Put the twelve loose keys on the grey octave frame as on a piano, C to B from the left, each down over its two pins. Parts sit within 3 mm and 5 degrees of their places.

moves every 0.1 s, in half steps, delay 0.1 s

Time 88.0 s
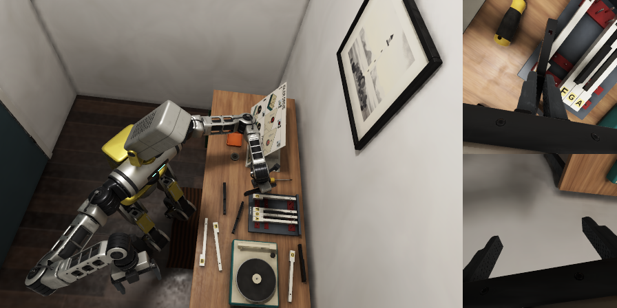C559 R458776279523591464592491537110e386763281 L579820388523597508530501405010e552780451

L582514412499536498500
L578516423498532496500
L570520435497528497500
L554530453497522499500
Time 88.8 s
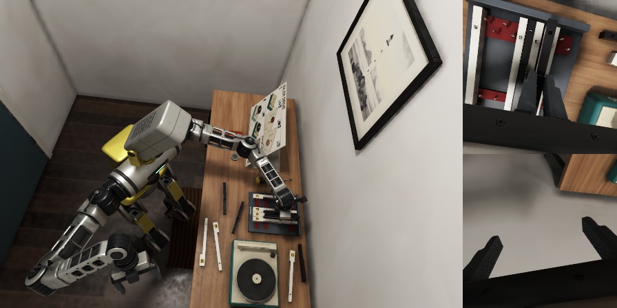C559 R458776279523591464592491537110e386763281 L602830364525597499496500400010e551781426

hold
hold
L501506502
L501514502
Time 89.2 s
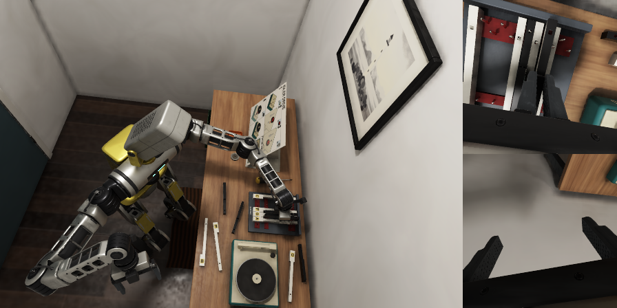C559 R458776279523591464592491537110e386763281 L603832364525597499495500400010e551782426

L501516502
L500512500
L500514500
L500518500
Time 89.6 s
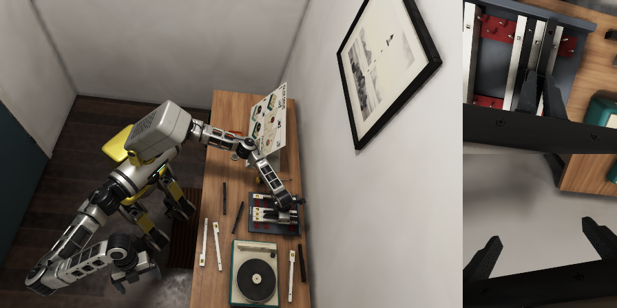C559 R458776279523591464592491537110e386763281 L603835364525597499495500400010e551783426

L500522500
L500522500
L500518500
L500512500
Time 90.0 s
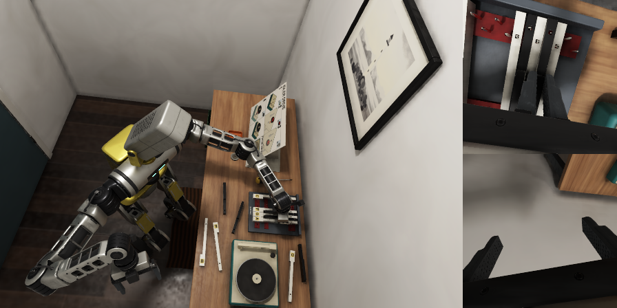C559 R458776279523591464592491537110e386763281 L603839364525597499495500400010e551785426

hold
hold
hold
L501502502500500500510
L501502502500500500505
